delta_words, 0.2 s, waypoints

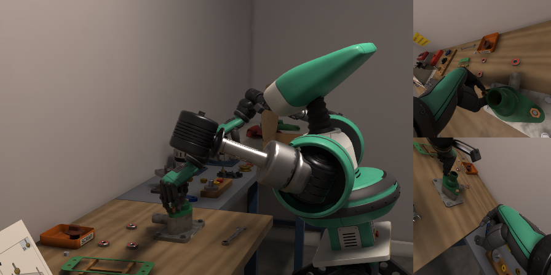R 66 391 1873, 0 100 -2, -98 0 -21, 14, tips 15 26 124, 16 67 125, 7 43 74, -10 40 66, -21 39 60. L -91 485 1605, -2 100 1, 89 1 45, 6, tips 15 -31 124, 16 -60 125, 7 -45 63, -10 -43 56, -22 -41 51. Base. Camera 575, 0 17 99, 100 -1 0

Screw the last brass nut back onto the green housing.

R right 0t500499500i500500500r500500500l500500500 L right 1 near 1 tipnear 1 ccw 20 close 1t501499500i501502499m499501512r501503510l501502508 B500500500
